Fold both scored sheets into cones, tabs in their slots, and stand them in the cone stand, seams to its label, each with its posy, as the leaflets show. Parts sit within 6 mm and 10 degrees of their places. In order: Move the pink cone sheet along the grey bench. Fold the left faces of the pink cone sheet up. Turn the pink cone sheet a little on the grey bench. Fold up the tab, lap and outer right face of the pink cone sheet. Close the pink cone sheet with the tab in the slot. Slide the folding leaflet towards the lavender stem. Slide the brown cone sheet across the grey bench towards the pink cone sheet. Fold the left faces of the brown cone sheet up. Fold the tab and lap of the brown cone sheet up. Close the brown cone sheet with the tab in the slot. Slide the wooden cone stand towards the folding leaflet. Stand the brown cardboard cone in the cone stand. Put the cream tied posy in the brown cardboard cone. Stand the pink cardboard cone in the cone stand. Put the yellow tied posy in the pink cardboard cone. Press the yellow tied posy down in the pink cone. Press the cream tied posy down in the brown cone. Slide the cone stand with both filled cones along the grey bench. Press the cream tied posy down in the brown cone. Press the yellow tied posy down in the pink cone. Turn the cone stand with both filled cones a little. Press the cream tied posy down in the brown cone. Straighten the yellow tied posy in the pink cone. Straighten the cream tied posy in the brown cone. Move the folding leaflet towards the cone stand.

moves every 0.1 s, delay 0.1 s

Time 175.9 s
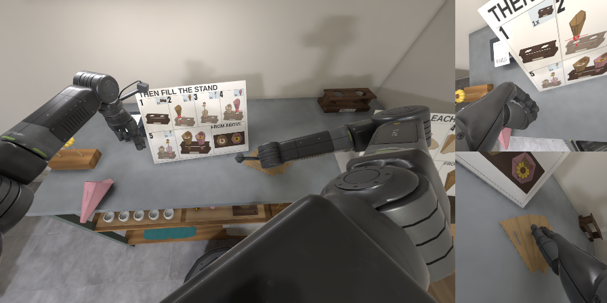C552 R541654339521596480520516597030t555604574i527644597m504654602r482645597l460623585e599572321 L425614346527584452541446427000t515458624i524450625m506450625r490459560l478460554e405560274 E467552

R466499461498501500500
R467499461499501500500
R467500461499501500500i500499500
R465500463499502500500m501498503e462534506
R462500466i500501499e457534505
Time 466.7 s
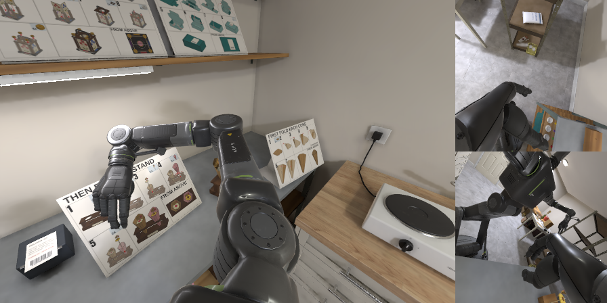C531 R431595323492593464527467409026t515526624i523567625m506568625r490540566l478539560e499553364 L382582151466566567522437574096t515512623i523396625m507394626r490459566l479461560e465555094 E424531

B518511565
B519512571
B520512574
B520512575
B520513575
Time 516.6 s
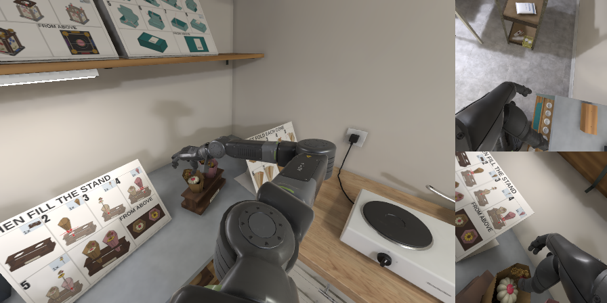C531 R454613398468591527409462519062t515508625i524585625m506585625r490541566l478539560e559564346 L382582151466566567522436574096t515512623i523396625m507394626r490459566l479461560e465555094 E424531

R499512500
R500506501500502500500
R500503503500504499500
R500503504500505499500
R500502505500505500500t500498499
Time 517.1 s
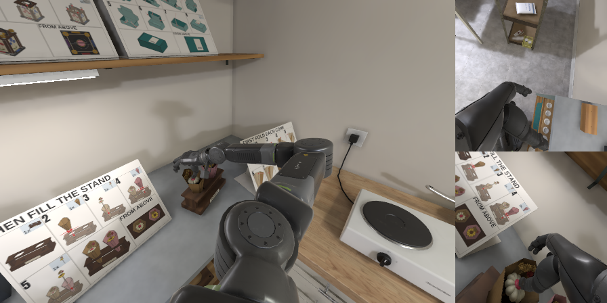C531 R455617399469591528410463522060t515510625i524585625m506585625r490541566l478539560e558562348 L382582151466566567522436574096t515512623i523396625m507394626r490459566l479461560e465555094 E424531

R500502505500505500500t500497499
R501502505500505500500
R501502504500505500500
R501502504500505500500t501497500
R500501503500504500500
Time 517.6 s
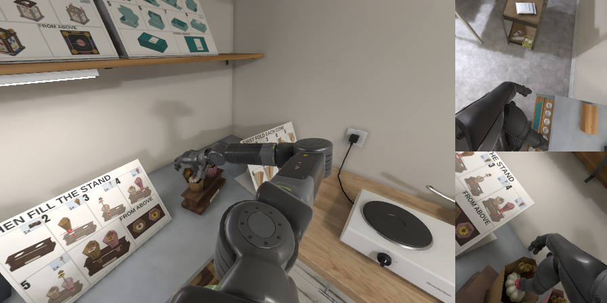C531 R455617401471591530412462529061t514510624i524585625m506585625r490541566l478539560e558565347 L382582151466566567522436574096t515512623i523396625m507394626r490459566l479461560e465555094 E424531

R500501502t501496501
R500499502t501496501
R500496501
R500490500
R499481500t501500500
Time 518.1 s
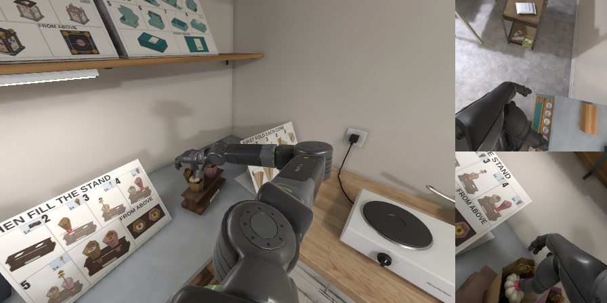C531 R456616401472591531413463532064t515506625i524585625m506585625r490541566l478539560e559565346 L382582151466566567522436574096t515512623i523396625m507394626r490459566l479461560e465555094 E424531

R499471500t500502500
R499464500
R499463500
R499468499
R499480499
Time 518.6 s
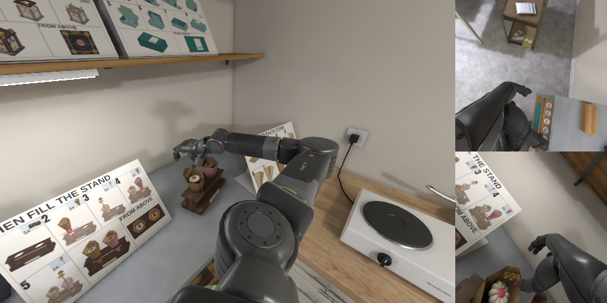C531 R456601401472591531413462532063t515508625i524585625m506585625r490541566l478539560e560562346 L382582151466566567522436574096t515512623i523396625m507394626r490459566l479461560e465555094 E424531

hold
hold
hold
hold
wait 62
R499486502494498502500e499501501
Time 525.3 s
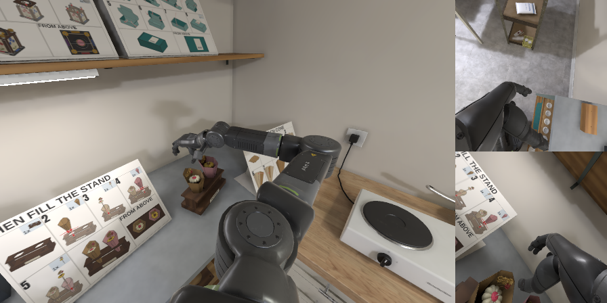C531 R456597401472591531413462532063t515508625i524585625m506585625r490541566l478539560e560561345 L382582151466566567522436574096t515512623i523396625m507394626r490459566l479461560e465555094 E424531

R498473500488495504500e496504503
R493464488485493506500
R487464474485493506500
R482469462486494506500
R480475455486494506500
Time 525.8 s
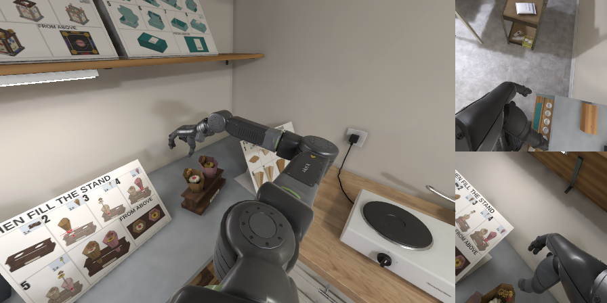C531 R452584394463592509413462532063t515508625i524585625m506585625r490541566l478539560e558563347 L382582151466566567522437574096t515512623i523396625m507394626r490459566l479461560e465555094 E424531

R478480452485493506500
R478483453485493506500e494504504
R477483452485493506500
R477483452485493506500
R477483452485493505500
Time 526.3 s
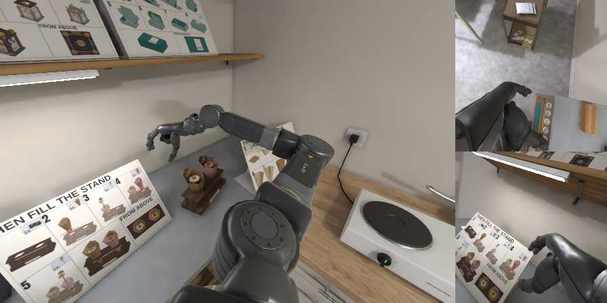C531 R441574369453586482414460532063t515508625i524585625m506585625r490541566l478539560e555563349 L382582151466566567522436574096t515512623i523396625m507394626r490459566l479461560e465555094 E424531

R477484452485494505500
R478484452485494506500
R479485454485493506500
R481487460485493506500
R483489466485493506500e488504507
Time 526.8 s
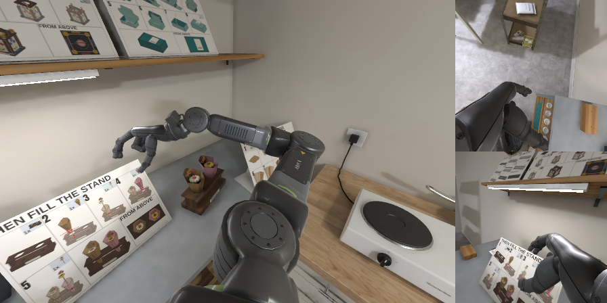C531 R430565344449573455414460532063t515508625i524585625m506585625r490541566l478539560e549561353 L382582151466566567522436574096t515512623i523396625m507394626r490459566l479461560e465555094 E424531

R487492474485494506500
R490494481486494506500
R493496490491496504500
hold
hold
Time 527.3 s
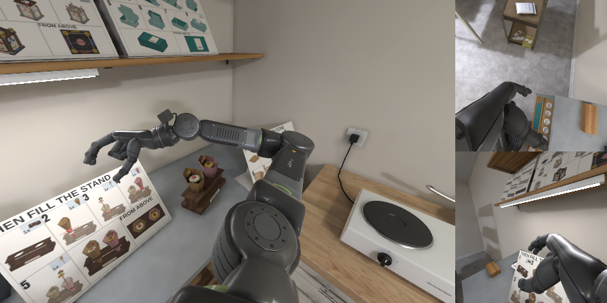C531 R425561333448558437415459533063t515508625i524585625m506585625r490541566l478539560e546563355 L382581151466566567522436574096t515512623i523396625m507394626r490459566l479461560e465555094 E424531

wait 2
R499500500 L498500501
L496499503499501501500
L494499505498502502500
L492498508498504503500
L490498510497505504500
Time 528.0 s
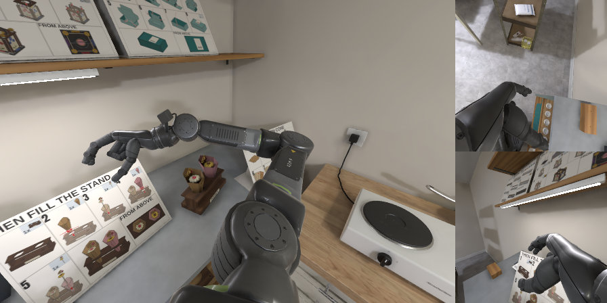C531 R425561333448557437415459533063t515508625i524585625m506585625r490541566l478539560e546563355 L381581152466567566524438575096t515512623i523396625m507394626r490459566l479461560e463555094 E424531

L488498513497505505500
L487498516497506506500
L485497520496507507500
L484497523496508507500
L484498526497509508500
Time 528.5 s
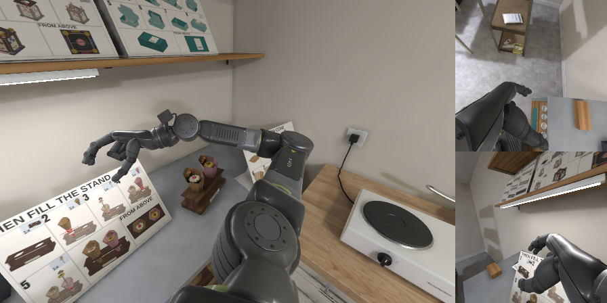C531 R425561333448557437415459533063t515508625i524585625m506585625r490541566l478539560e546563355 L375580160466567566538446575096t515512623i523396625m507394626r490459566l479461560e455556096 E424531

L484499528498510509500
L484499530499511510500
L484499532500510510500
L485499533501510511500
L487500533503510511500
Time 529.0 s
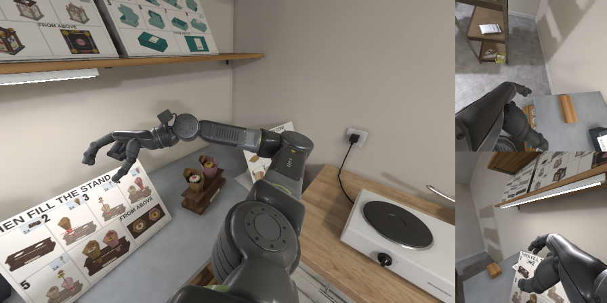C531 R425561333448557437415459533063t515508625i524585625m506585625r490541566l478539560e546563355 L367579175468563570559455567096t515512623i523396625m507394626r490459566l479461560e445557100 E424531

L488500531504509511500e479551516
L489500529505507512500e481563517
L488502526508506513500e485573520
L486504521511504515500e494575520
L486504512512501515500e503570519
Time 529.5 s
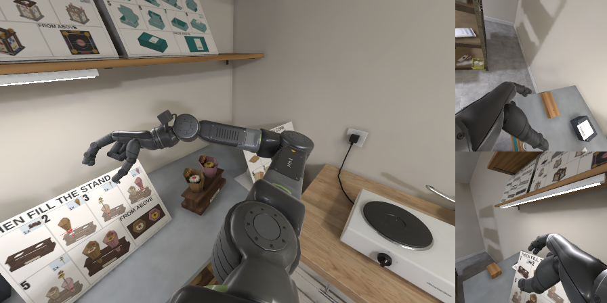C531 R425561333448557437415459533063t515508625i524585625m506585625r490541566l478539560e546563355 L363579190469553578575464555096t515512623i523396625m507394626r490459566l479461560e438576107 E424531

L489504502511498514500e511559517
L491505493509495512500e516549515
L492508484507492510500e521545514
L493512475507490509500e528544515
L495516465505488508500e534542514
